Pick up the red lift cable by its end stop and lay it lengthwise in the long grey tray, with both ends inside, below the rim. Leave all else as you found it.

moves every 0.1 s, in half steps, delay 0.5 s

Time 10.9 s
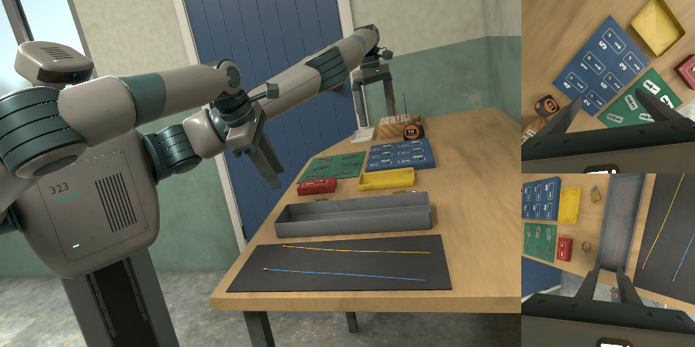C515 R497562466525590534473541413040e424503379 L586563577500600500418500443128e539509507

hold
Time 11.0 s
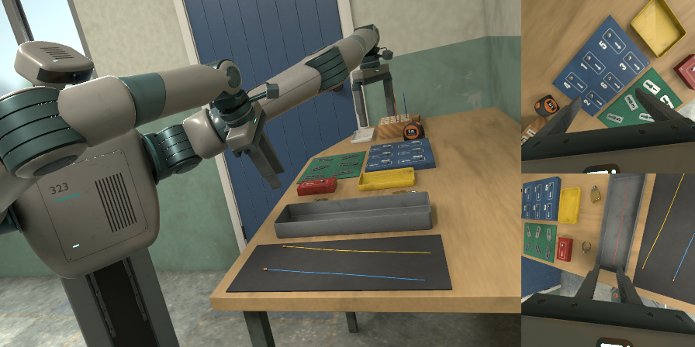C515 R497562466525590534473541413040e424503379 L586563577500600500418500443128e539509507

done
